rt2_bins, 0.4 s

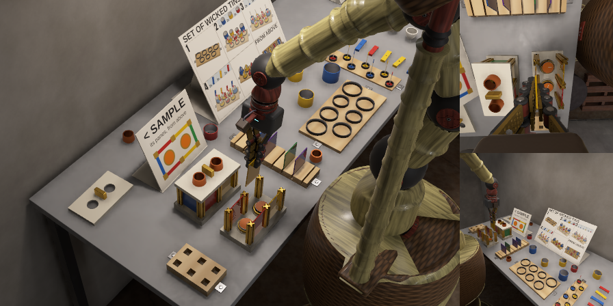R 350 113 192, -1 10 -99, -100 -9 0, 2. Base. Camera -300 985 1398, 44 -52 -74, -75 -66 2

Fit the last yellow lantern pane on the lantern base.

0 128 128 123 128 128 128 255 128 128 128
